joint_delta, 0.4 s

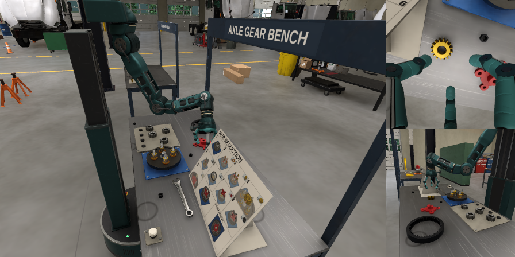R joints 31 20 92 -39 -97 -116, 410 -280 117, 0 0 -100, 27 96 0, 72, tips 0 -45 152, 38 22 153, -38 22 152. Torso joints 785. Base. Camera 38 -1100 708, 30 82 -49, 94 -33 2

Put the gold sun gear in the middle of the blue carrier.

R523502339506637579501t500500500i500500500m500500500 B500500500
